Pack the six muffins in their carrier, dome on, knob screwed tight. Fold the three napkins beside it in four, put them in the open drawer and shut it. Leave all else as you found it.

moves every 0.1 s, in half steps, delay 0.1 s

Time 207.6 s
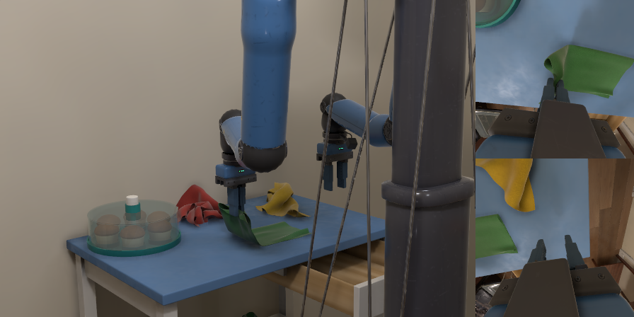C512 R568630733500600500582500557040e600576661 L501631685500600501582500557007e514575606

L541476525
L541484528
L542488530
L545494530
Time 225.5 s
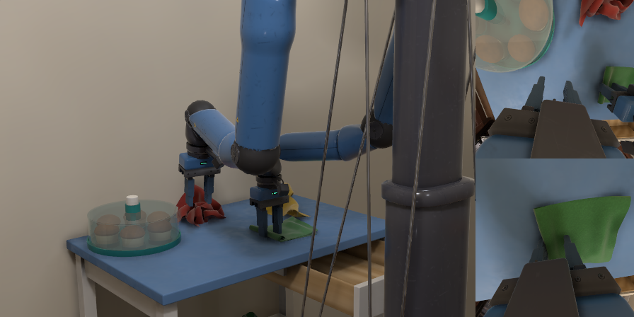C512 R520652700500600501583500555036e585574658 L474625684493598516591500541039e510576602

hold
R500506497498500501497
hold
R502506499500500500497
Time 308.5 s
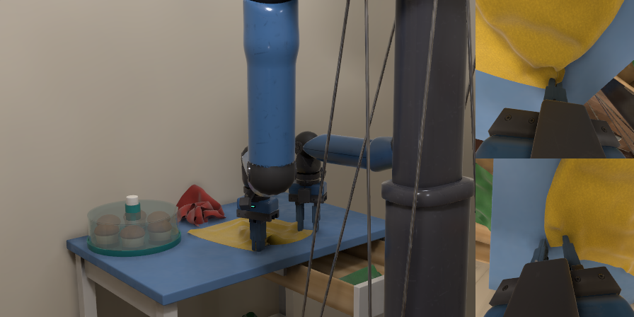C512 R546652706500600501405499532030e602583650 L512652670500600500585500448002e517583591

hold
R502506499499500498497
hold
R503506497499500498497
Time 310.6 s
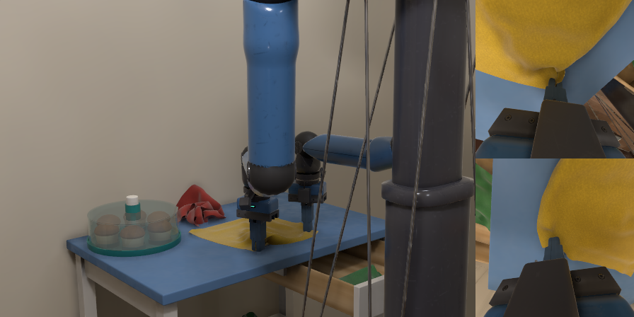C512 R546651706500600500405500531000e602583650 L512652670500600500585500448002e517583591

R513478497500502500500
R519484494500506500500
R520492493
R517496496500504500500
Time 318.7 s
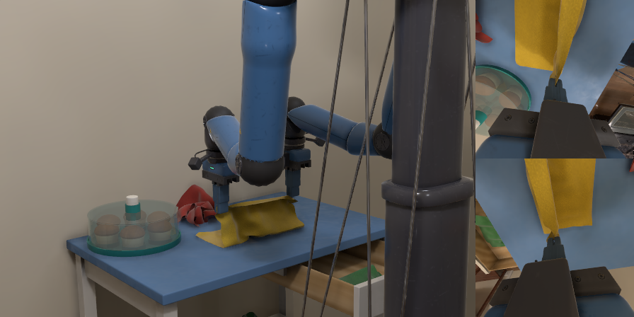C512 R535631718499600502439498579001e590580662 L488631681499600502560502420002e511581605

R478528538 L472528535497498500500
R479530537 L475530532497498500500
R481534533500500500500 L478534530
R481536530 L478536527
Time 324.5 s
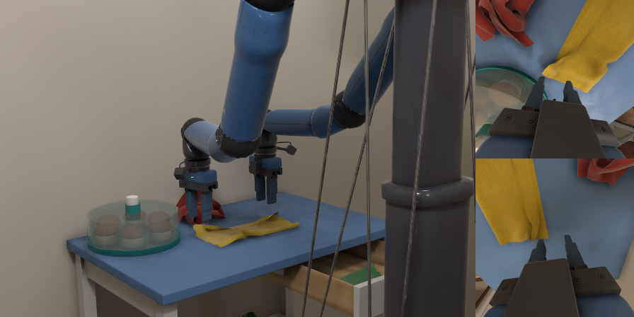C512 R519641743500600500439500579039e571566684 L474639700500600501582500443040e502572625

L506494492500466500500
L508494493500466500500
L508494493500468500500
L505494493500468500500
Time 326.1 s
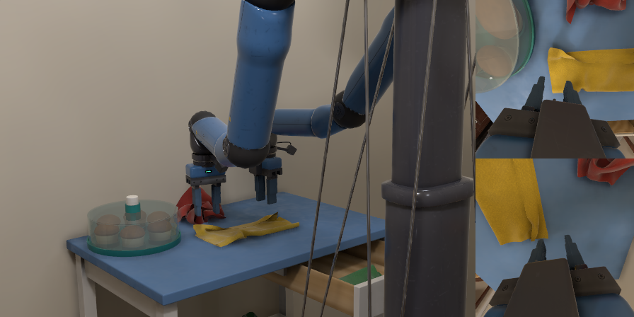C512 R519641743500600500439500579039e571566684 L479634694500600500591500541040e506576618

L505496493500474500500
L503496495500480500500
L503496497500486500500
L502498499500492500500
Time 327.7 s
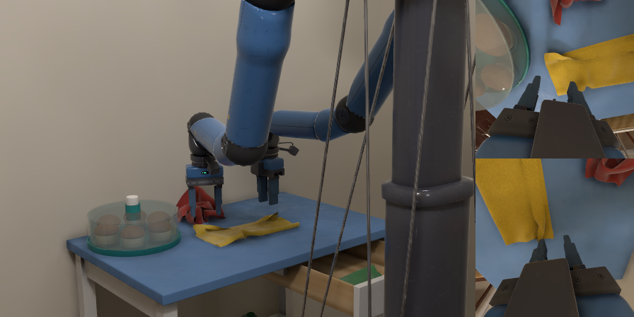C512 R521641739500600500439500579035e574569681 L478636696500600500600500509056e505574621

R505500490 L495506507500534500500
R505498490 L494504508500534500500
R503498492 L494504508500532500500
R503500492 L494506508500532500500
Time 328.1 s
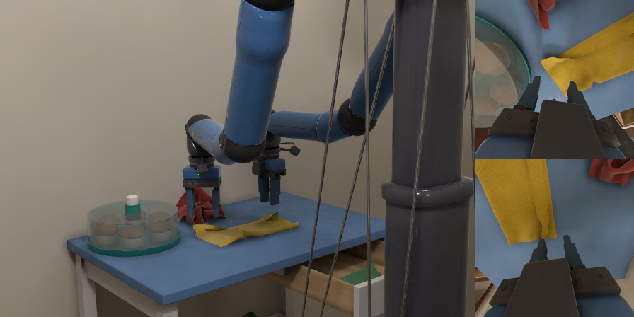C512 R522640737500600500439500579035e575571679 L476637698500600500599500483056e503573623

R503500492 L495506507500532500500
R503500492 L494504508501532502500
R503498492 L494504508501534502500
R503498492 L494506508500534500500
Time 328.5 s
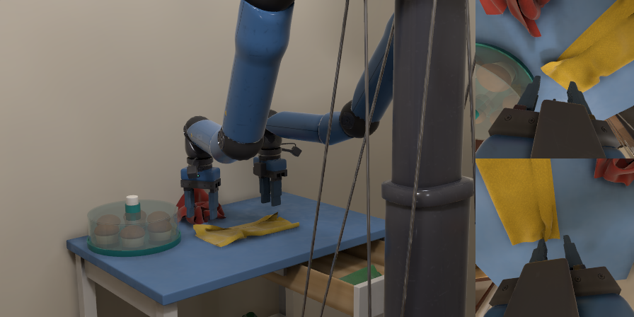C512 R523640735500600500439500579035e576572677 L475639700500600500591500459056e503572625

R503498492 L494506505500532500500
R503500492 L495504507500532500500
R503500492 L494506508500532500500
R505500490 L494506508500532500500
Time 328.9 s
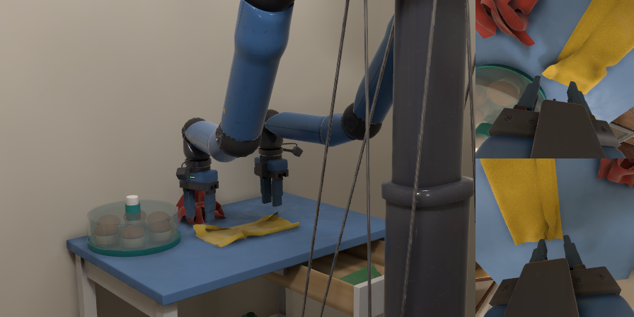C512 R523640734500600500439500579035e577573676 L474640702500600500578500437056e501571627

R503498492 L495504507500530500500
R503498495 L495504507500526500500
R503500495 L495502504500520500500
L497502503500514500500
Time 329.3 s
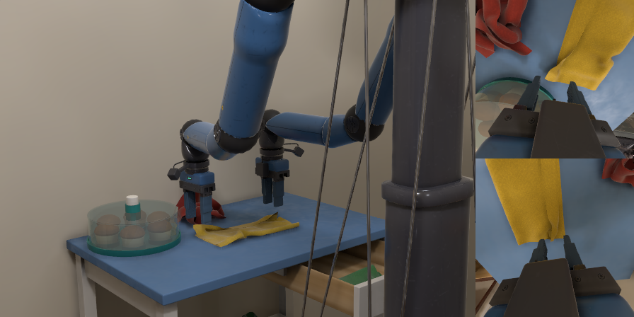C512 R524640732500600500439500579035e578574675 L472641703500600500564500423056e500569629

L500502500500508500500
R502498499 L500500500
hold
hold
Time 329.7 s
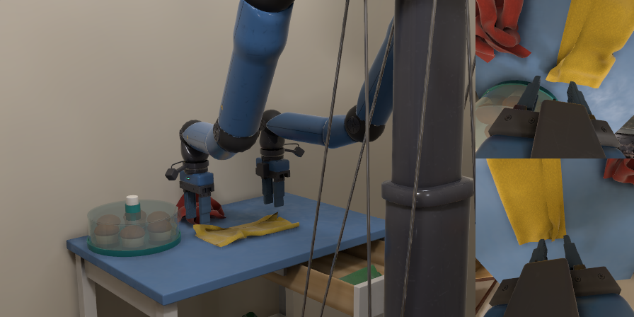C512 R524640732500600500439500579035e578574674 L472642703500600500561500420056e500569630

R498514501500500500514
R497528500
R497532500
R496530501
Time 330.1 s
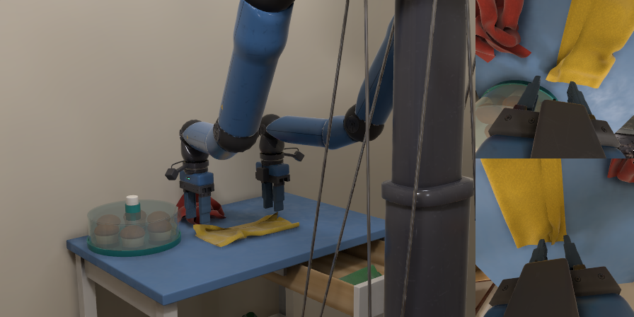C512 R524645732500600500439500579037e578573675 L472642703500600500561500421056e500569630

R498524501
R498518501
hold
hold
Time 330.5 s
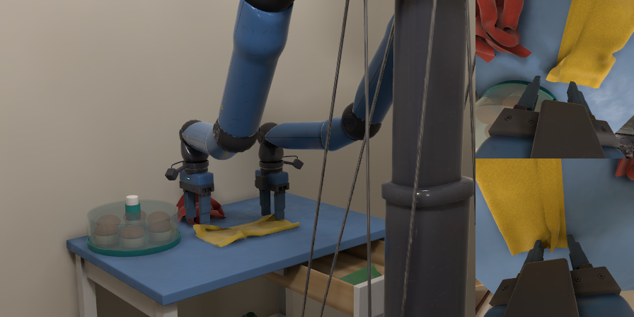C512 R523649732500600500439500579049e577572676 L472642703500600500561500421056e500569630

R502500499
hold
R500500500
R495500507
R491498514
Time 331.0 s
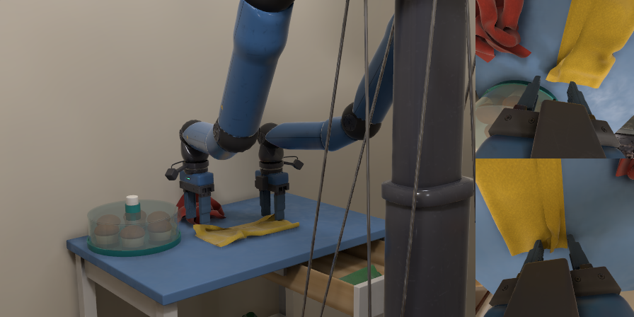C512 R523650733500600500439500579049e576572677 L472642703500600500561500421056e500569630

R489498518
R489498518
R491500514
R494498511
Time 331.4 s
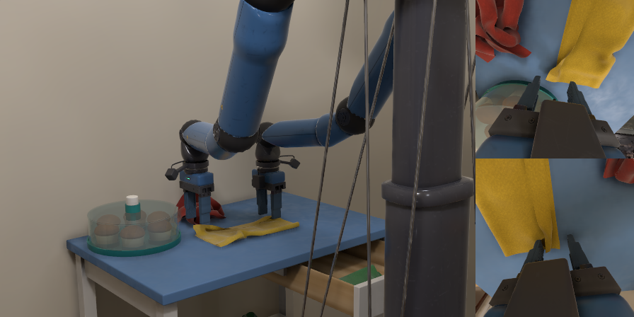C512 R521650737500600500439500579049e573569681 L472642703500600500561500421056e500569630

R497498505
hold
hold
R500500500
R498500501
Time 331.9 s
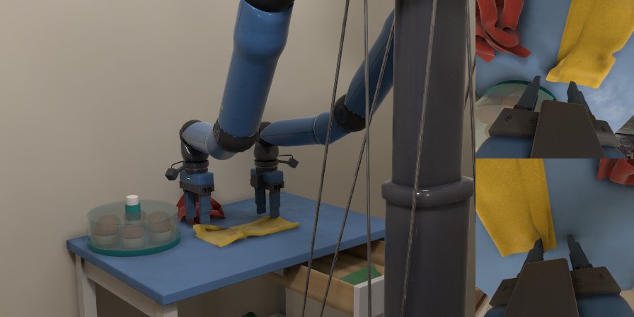C512 R520650737500600500439500579049e572568681 L472642703500600500561500421056e500569630

R495496507
R492492512
R489492515
R489492515
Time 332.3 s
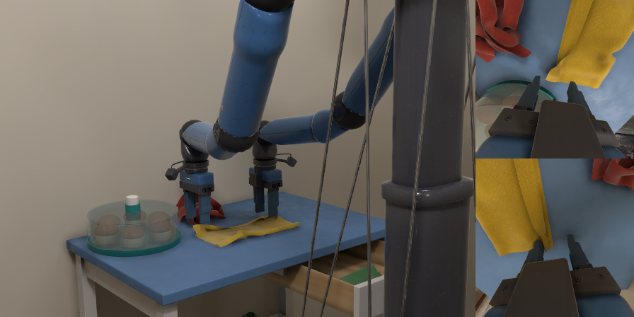C512 R518648740500600500439500579049e570566684 L472642703500600500561500421056e500569630

R492494512
R494496511
hold
R498498501
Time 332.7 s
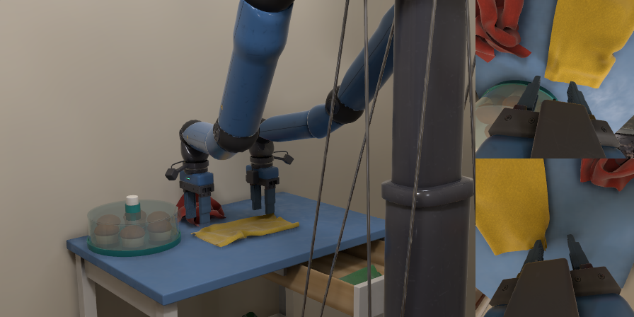C512 R517648742500600500439500579049e568563686 L472642703500600500561500421056e500569630

R500498500
hold
R502500499500500500476 L500500500500500500470
R508504491 L495512504
R512506484 L492524509
R511506488 L491530511499500498500
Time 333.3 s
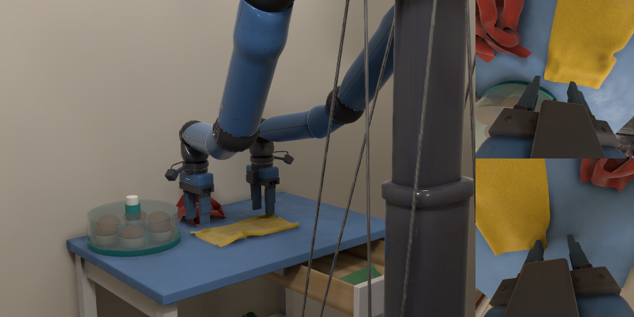C512 R518648741500600500439500579036e570566684 L472644704500600500561500421052e499568632

L491528511
L492524509
L492518507
L495510504500500500500
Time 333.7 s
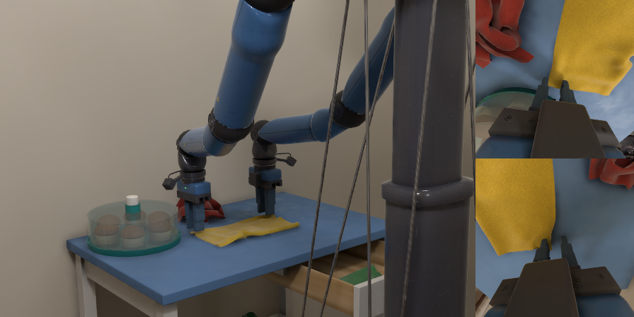C512 R519649740500600500439500579025e570566684 L470650706501600499561499421026e497563637

hold
hold
hold
hold
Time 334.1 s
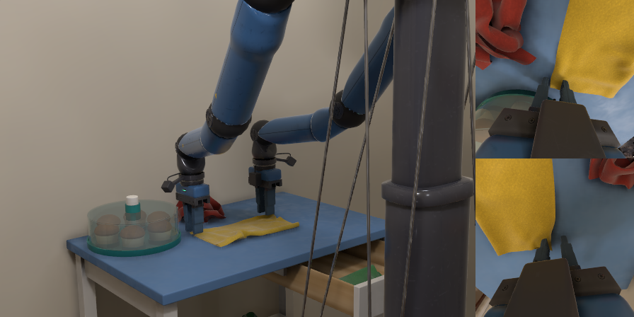C512 R519649740500600500439500579025e570566684 L469651706501600499561499421026e496562638

L500502500
L500506500
L500506500
L500506500
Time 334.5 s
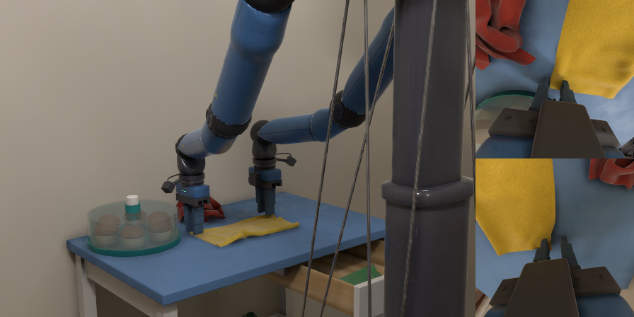C512 R519649740500600500439500579025e570566684 L469652706501600499561499421026e496562638

hold
L502504499
hold
hold
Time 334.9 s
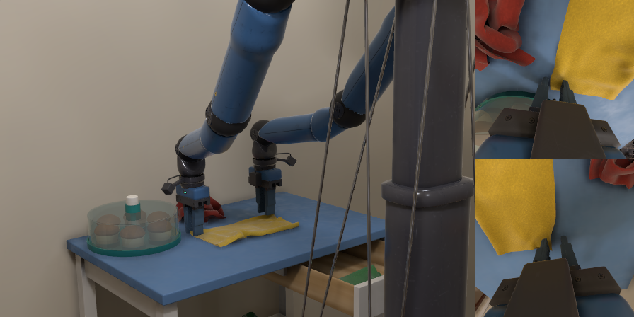C512 R519649740500600500439500579025e570566684 L469652706501600499561499421026e496561639

R499500498500500500497 L502504499500500500497
R500502497
L502504496
R502502499 L503504495
R502502499500500500497 L502504496500500500497
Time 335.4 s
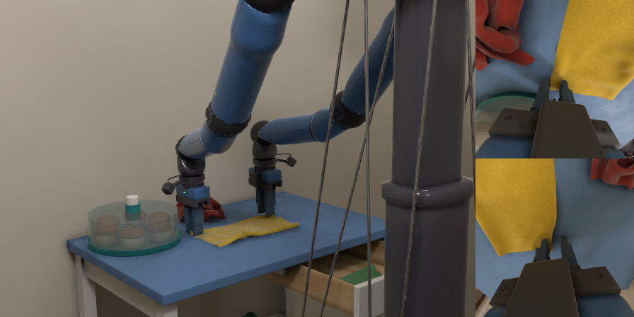C512 R519649739500600500439500579022e571566684 L470652706501600499561499421022e496562638

R503502497 L503504495
R502500499500500500497 L502504496500500500497
R502500499 L503504495
R502500499500500500497 L503504497500500500497
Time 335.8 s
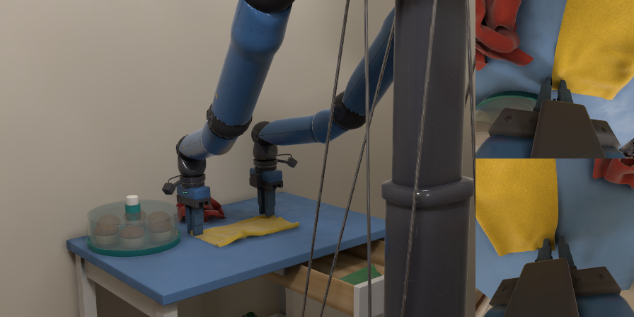C512 R520649739500600500439500579017e571567683 L470652706501600499561499420017e497563637

R503500497 L503504497
R502500499500500500497 L502504496500500500497
R500500497
R500500497500500500497 L502504496500500500497
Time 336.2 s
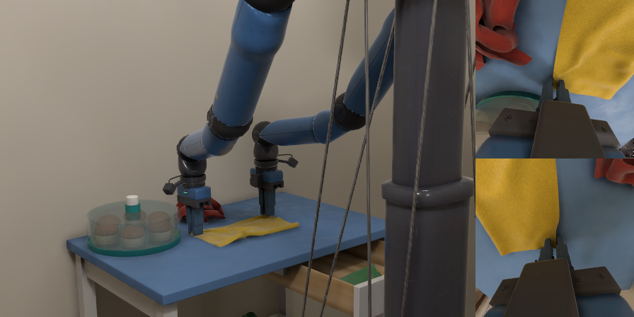C512 R520649738500600500439500579011e572567682 L470652705501600499561499420011e497563637

R502500499 L503504495
R503500497500500500497 L502506496500500500497
L503506495
R502500499
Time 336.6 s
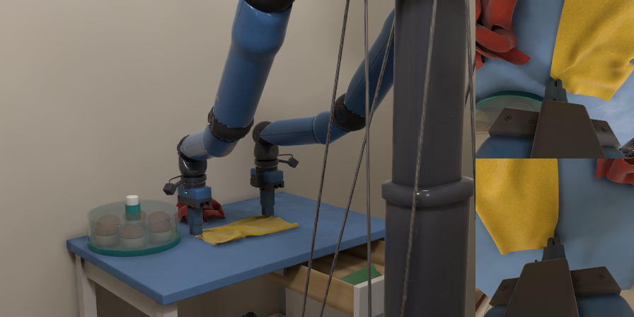C512 R520649738500600500439500579002e572568682 L471652705501600499561499420002e497564636

hold
R502500499 L503504495
hold
hold
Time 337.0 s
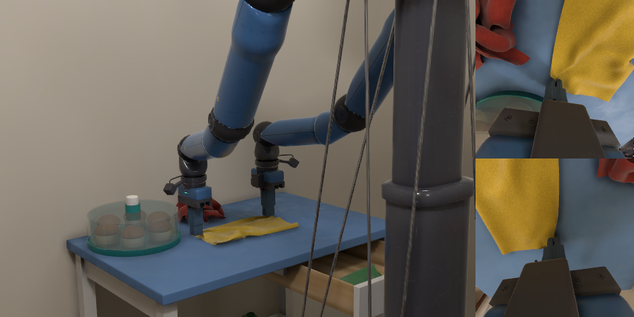C512 R521649738500600500439500579002e573568681 L471652704501600499561499420002e498565635

hold
R503484497500502500500 L505490493500502500500
R508468493500504500500 L508472488500504500500
R514458485500504500500 L514454483501504502500
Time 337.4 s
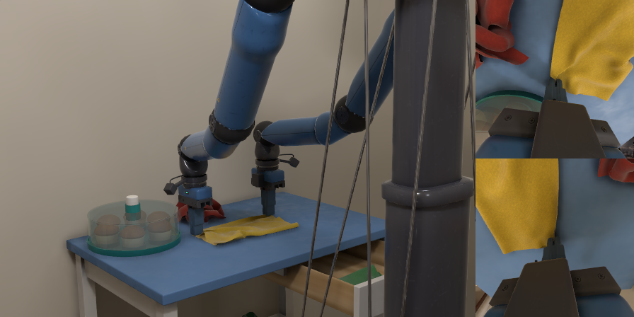C512 R521647737500600500440500580002e574570680 L472650704501600499560499420002e499567632

R520452477500504500500 L519444476501504502500
R525452471 L522446467
R525456468 L524450463
R525460465 L525452462
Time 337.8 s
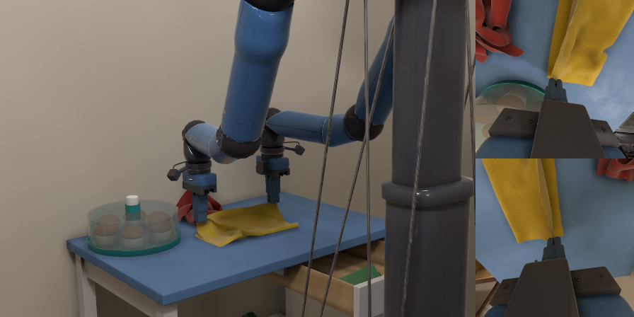C512 R526637732500600500442500581002e580575673 L476639698500600500558500419002e504574622

R525460465 L525454462500500500500
R527462464 L527458461
R527466461503500500500 L529462457501500502500
R527474461 L529468457
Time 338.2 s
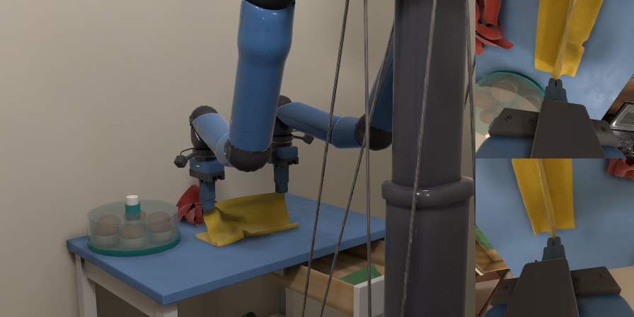C512 R531628724500600501442499581002e587579665 L481629689500600501558501419002e508579612

R527480464501500502500 L527476461501500502500
R520484474501500502500 L522484470501500502500
R514490483 L516490478501500502500
R506496492 L506494489
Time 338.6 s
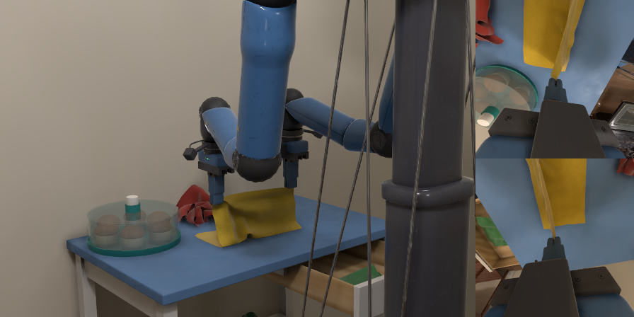C512 R536623717498600503442497581002e592581660 L487624681498600503558503419002e511581605

hold
R500500500
hold
hold
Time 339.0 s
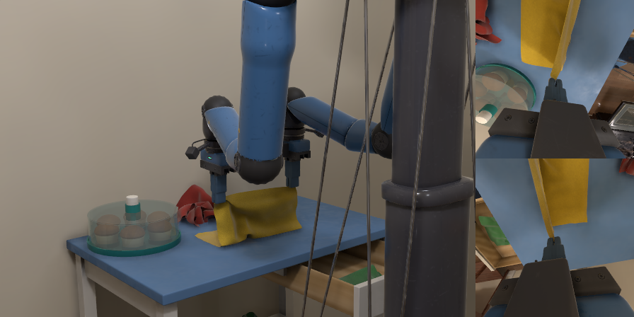C512 R537623716499600502442497581002e592581659 L487623681498600503558503419002e512581604

hold
hold
hold
hold
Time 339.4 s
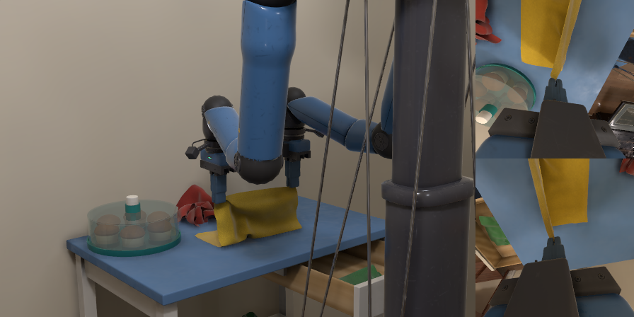C512 R537623716499600502442497581002e592581659 L487623681498600503558503419002e512581604

hold
R494506508 L494506508
R489514518 L489514518499500498500
R484520527499500498500 L483520526
R481524533497500497500 L478524530499500498500
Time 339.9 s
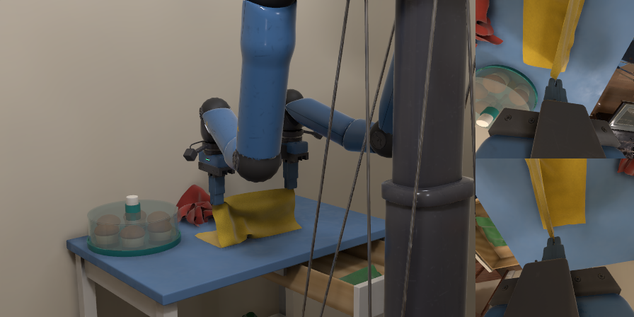C512 R534626720499600502442498581002e589580662 L485626684499600502558502419002e510580608

R479524531 L478526533496500498500
R481526530499500498500 L479528531
R482530529 L480530528500502500500
R483532526500502500500 L481532527
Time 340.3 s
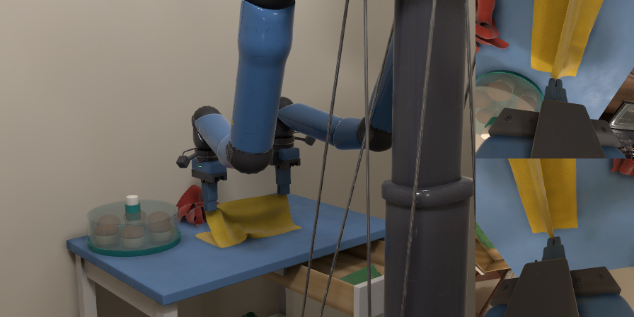C512 R530632727501600500442500581002e584577669 L480633691500600500558500418002e507577616

R484534524 L483532526
R484534524 L481534524
R484536522 L483538523
R486538520 L484538522500502500500
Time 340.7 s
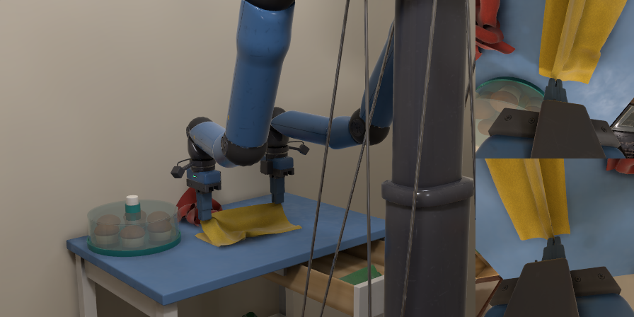C512 R526640732500600500442500582002e580574674 L476641697500600500558500418002e504574622

R490538516500502500500 L488536516
R492532512 L491532514
R495526510 L494524511
R497518505 L495516507
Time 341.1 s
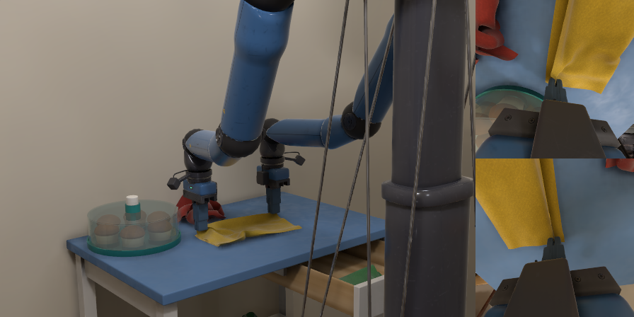C512 R524648735501600500443501582002e576572678 L474648700500600500557500418002e501571627

L498508501
R500500500
hold
L500500500
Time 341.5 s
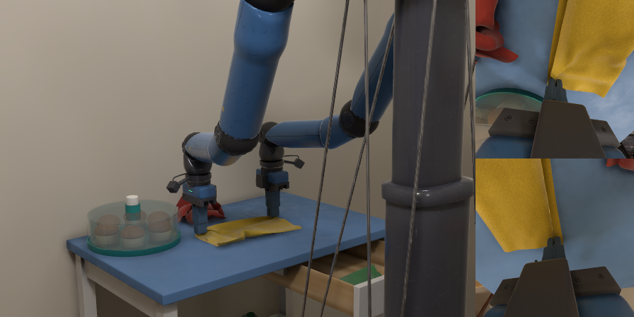C512 R524649735500600500443500582002e576571678 L474650700500600500557500418002e501570628

hold
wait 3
R500500500500500500516 L499498498500502500516
hold
L500500500500500500500
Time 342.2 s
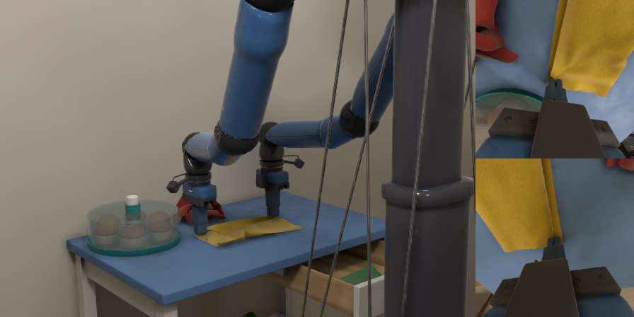C512 R524649735500600500443500582004e576571678 L474649700500600500556500417003e501570628

hold
hold
hold
hold
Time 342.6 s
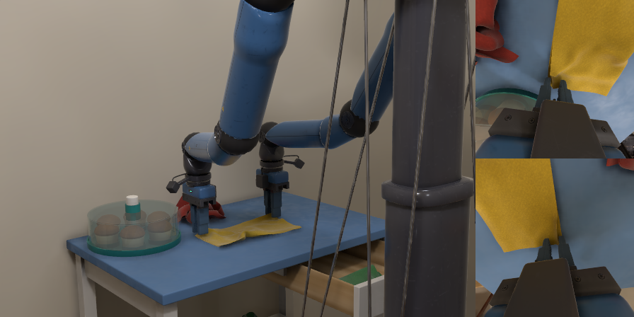C512 R524649735500600500443500582018e576571678 L474650701500600500556500417018e501570628

R494498508 L494498508
R490498516 L489498515
R487498519 L486498520
R487496519 L487498519
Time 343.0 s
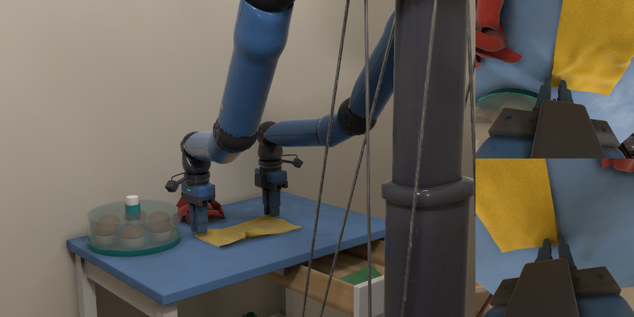C512 R522649738500600500443500582018e573569682 L472649703500600500556500417018e499567632

R491486514 L491486514
R495474507 L497474505
R500466500 L500464500
R502464499 L500464497
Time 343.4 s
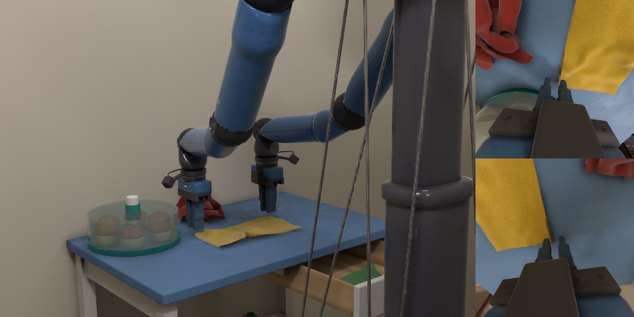C512 R520645741500600500443500582018e572568683 L470646705500600500556500417018e499567633

R502478499 L502478499
L500494500
hold
hold
